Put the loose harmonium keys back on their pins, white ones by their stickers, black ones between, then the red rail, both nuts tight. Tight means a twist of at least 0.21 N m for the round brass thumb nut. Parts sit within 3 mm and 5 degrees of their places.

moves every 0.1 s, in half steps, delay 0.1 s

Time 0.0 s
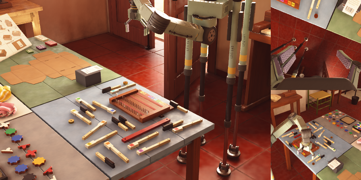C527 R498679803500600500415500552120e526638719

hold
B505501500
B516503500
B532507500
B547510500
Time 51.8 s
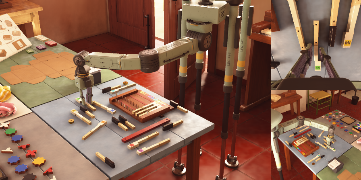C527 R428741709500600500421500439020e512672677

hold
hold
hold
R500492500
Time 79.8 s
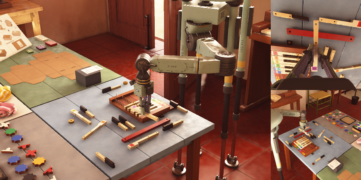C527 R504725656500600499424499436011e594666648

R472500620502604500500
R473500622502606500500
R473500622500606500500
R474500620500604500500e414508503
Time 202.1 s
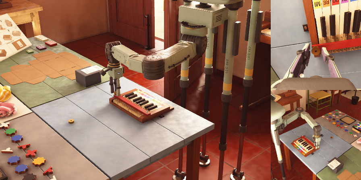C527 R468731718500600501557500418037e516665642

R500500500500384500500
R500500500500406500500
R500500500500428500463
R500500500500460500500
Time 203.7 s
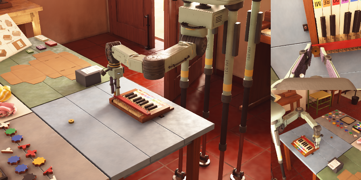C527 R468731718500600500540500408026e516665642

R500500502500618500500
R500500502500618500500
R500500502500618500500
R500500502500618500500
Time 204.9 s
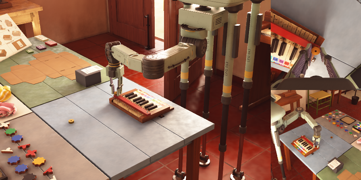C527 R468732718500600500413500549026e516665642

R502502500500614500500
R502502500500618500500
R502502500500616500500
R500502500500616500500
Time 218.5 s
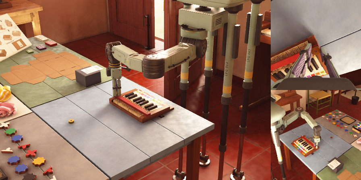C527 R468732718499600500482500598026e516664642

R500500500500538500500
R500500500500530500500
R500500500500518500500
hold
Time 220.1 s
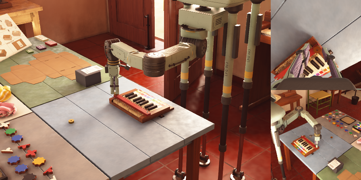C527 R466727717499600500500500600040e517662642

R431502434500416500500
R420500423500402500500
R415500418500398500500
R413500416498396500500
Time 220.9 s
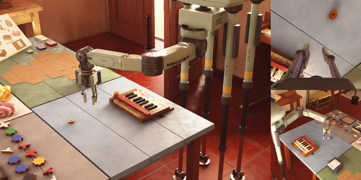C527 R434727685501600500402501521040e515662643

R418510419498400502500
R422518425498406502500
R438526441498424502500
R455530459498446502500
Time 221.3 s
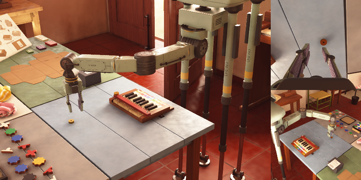C527 R418729669501600500411501454040e507663650

R475524479498472502500
R489514491
hold
R500502502
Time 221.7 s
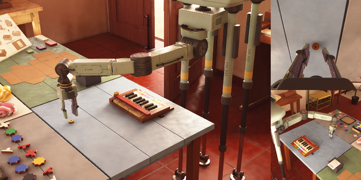C527 R413733665500600500421500438040e503666654

R500502502500500500500
hold
hold
R500502500
R500506500
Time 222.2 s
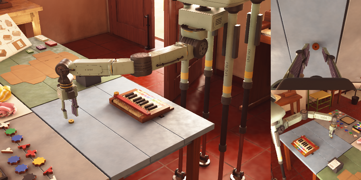C527 R413734665500600500421500438040e503667654

R500518502
R500528502
R500534502
R500532500
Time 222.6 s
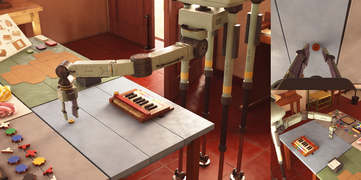C527 R413737665501600500421500438040e502668654

R500522500
R500510500500500500460
R500504500
hold
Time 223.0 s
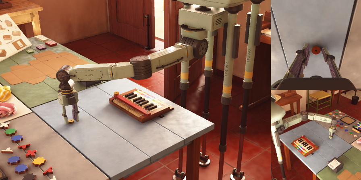C527 R413742665500600500421500438040e502670654

R500502500
hold
hold
hold
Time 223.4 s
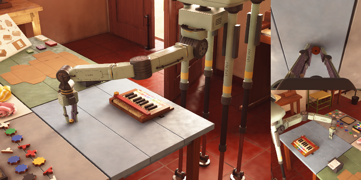C527 R413742665500600500421500438026e502671654

hold
R500492500
R500482500500498500500
R504456500500496500500
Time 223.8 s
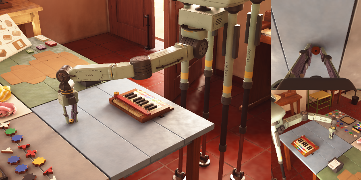C527 R413742665501600500421500438026e502670654

R512434501500490500500
R532426500500470500500
R557438501500448500500
R583462500500426500500
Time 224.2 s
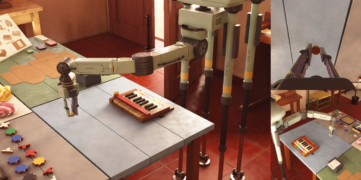C527 R416730665500600499428500431026e505664651

R599482502502410500500e583484435
R609496503502400498500
R615500502502396498500
R617502502502394498500
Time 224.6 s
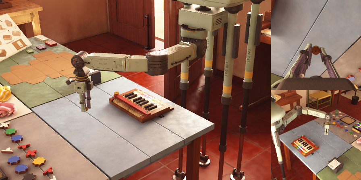C527 R435725666499600499479499402026e521659639

R617502504502392498500
R613500502502396498500
R617500502502394498500
R615500502502394500500
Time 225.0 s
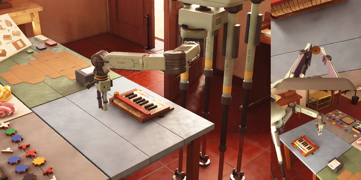C527 R459725666500600499551499414026e541654630

R615502504502394500500
R615502504502394498500
R615500502502394498500
R611500503502398498500e607478503
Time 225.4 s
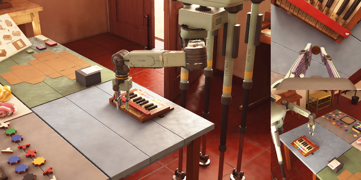C527 R482725667499600500596501471026e562648627

R607500503502402500500
R587500501502420500500
R566500500502438498500
R536506502502466498500
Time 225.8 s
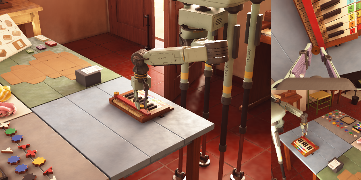C527 R503725667499600500593501537026e583643629

R516512500500484498500
R504512500
R500508500
hold
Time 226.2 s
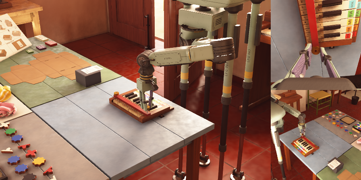C527 R508727667500600500586500552026e587643630

R500502500
hold
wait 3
R500504500
R500506500
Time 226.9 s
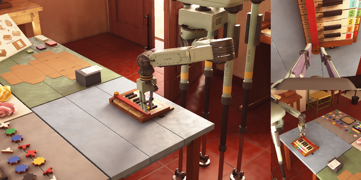C527 R508728667500600500586500552026e587643630

R500508500
R500508500
R500508500
R500508500
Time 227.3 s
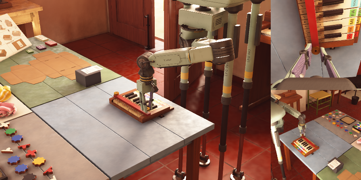C527 R508729667500600500586500552026e587644629

R500508500
R500506500
R500506500
R500500500
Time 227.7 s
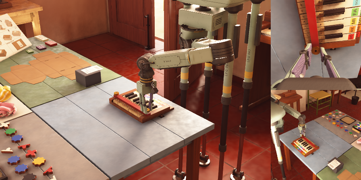C527 R508731667500600500586500552026e586644629

hold
hold
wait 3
R500500500500526500500
R500500500500554500500
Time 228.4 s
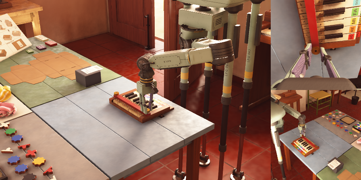C527 R508731667500600500586500550026e586644629

R500500500500584500500
R500500500500604500500
R500500500500612500500
R500500500500618500500
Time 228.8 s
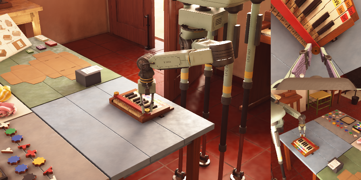C527 R508731667500600500600500491026e587646629

R500500500500618500500
R500500500500616500500e503520496
R500500500500614500500
R500500500500616500500
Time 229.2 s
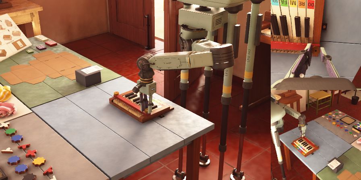C527 R508731667500600500560500420026e587649628

R500500500500616500500
R500500500500618500500
R500500500500616500500
R502500500500616500500
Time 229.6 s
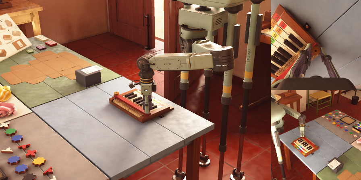C527 R508731667500600500491500400026e587651627

R502500500500614500500
R502500500500614500500e498514500
R500500500500614500500
R500500500500618500500
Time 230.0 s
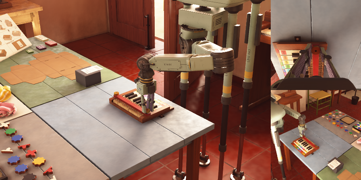C527 R508731667500600500415500447026e588653627

R502500500498618500500
R502500500498618500500
R500500500500616500500
R500500500500618500500
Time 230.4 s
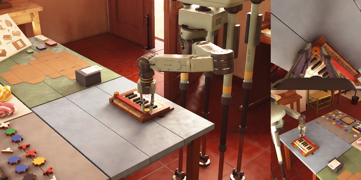C527 R508731667500600500401500517026e588655627

R500500500500616500500
R500500498500616500500e504516498
R500500500500616500500
R500500500500614500500
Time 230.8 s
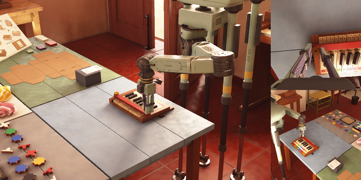C527 R508731667500600500455500589026e588657627

R500500500500598500500
R500500500500570500511
R500500500500516500500
R500500500500464500500
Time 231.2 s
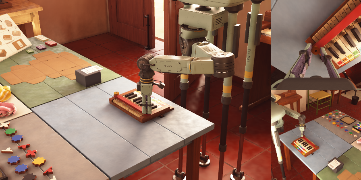C527 R508731667500600500513500599029e588658626

R500500500500420500500
R500500500500396500500
R500500500500386500500
R500500500500382500500
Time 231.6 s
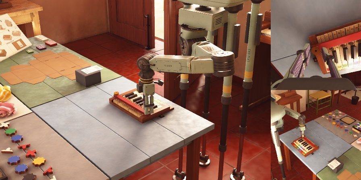C527 R508731667500600500456500590037e588657627

R500500500500384500500e502500500
R500500500500384500500
R500500500500384500500
R500500500500384500500
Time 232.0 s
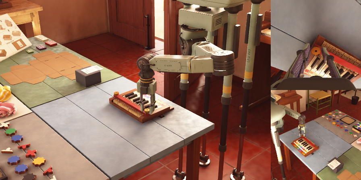C527 R508731667500600500404500528037e588656627

R500500500500384500500
R500500500500382500500
R500500500500382500500
R500500500500384500500
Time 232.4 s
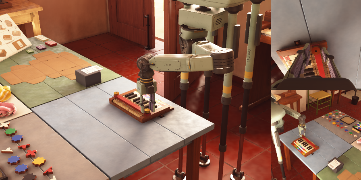C527 R508731667500600500415500448037e588654627

R500500500500384500500e500496500
R500500500500386500500
R500500500500384500500
R500500500500384500500
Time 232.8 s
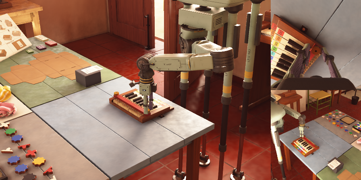C527 R508731667500600500481500402037e587653627

R500500500500384500500
R500500500500386500500
R500500500500382500500
R500500500500382500500
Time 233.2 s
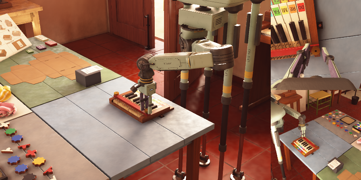C527 R508731667500600500559500420037e587650628

R500500500500384500500e500494502
R500500500500386500500
R500500500500384500500
R500500500500386500500
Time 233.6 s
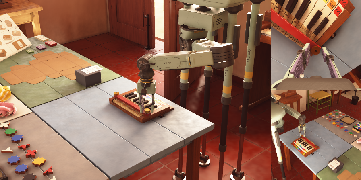C527 R508731667500600500599500490037e587648628

R500500500500404500500
R500500500500428500463
R500500500500462500500
hold
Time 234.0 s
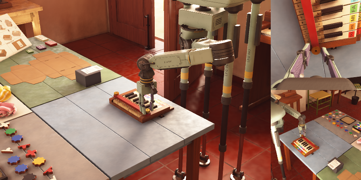C527 R508731667500600500587500549034e587645629

hold
hold
hold
R500500500500500500500
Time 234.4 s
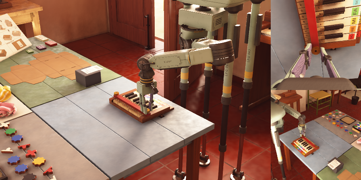C527 R508731667500600500586500551026e587645629

hold
hold
R500500500500526500500
R500500500500554500500
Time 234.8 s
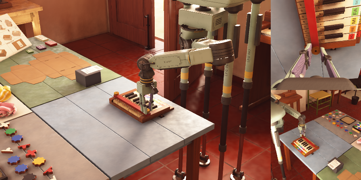C527 R508731667500600500587500550026e587645629

R500500500500584500500
R500500500500604500500e501518496
R500500500500614500500
R500500500500618500500
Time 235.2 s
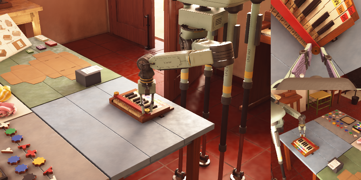C527 R508731667500600500599500489026e587647628

R500500500500616500500
R500500500500614500500
R500500500500616500500
R500500500500618500500e500514498
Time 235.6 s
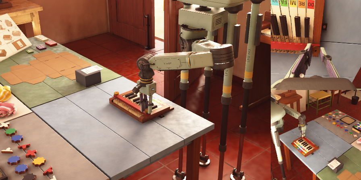C527 R508731667500600500560500420026e587649628

R500500500500618500500
R500500500500616500500
R500500500500618500500
R502500500500614500500
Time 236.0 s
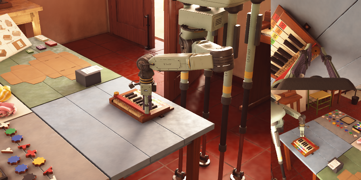C527 R508731667500600500480500402026e587652627

R502500500500616500500
R502500500500616500500
R500500500500618500500e502514498
R500500500500616500500
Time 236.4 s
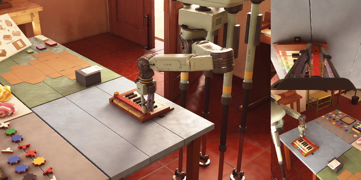C527 R508731667500600500414500449026e588653627

R500500500500616500500
R502500500500616500500
R502500500500618500500
R500500500500618500500
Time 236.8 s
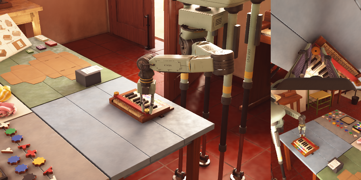C527 R508731667500600500404500527026e588655627

R500500500500618500500
R500500500500616500500
R500500500500616500500
R500500500500614500500
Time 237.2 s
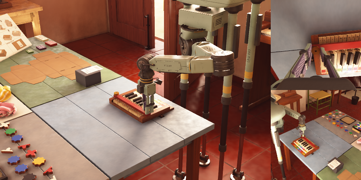C527 R508731667500600500456500590026e588657627

R500500500500594500500
R500500500500568500511
R500500500500516500500
R500500500500464500500e500504500
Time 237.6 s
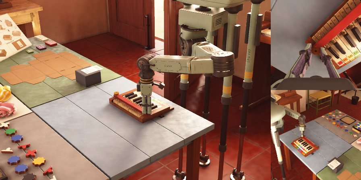C527 R508731667500600500511500599026e588657627

R500500500500420500500
R500500500500396500500
R500500500500384500500
R500500500500382500500
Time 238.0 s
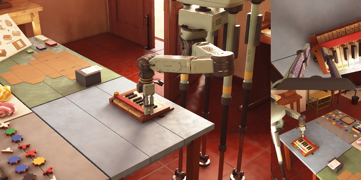C527 R508731667500600500456500590037e588657627

R500500500500384500500e498498500
R500500500500384500500
R500500500500386500500
R500500500500384500500
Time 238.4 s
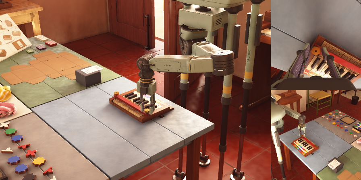C527 R508731667500600500404500529037e588656627

R500500500500384500500
R500500500500384500500e500498500
R500500500500382500500
R500500500500384500500
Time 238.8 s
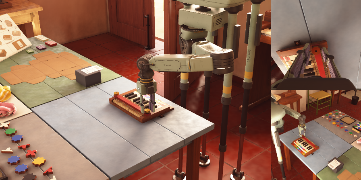C527 R508731667500600500414500448037e588654627

R500500500500384500500
R500500500500382500500
R500500500500382500500
R500500500500384500500e502498500
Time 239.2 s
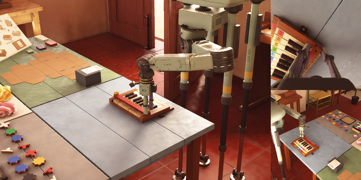C527 R508731667500600500470500405037e587652627

R500500500500382500500
R500500500500386500500
R500500500500382500500
R500500500500384500500
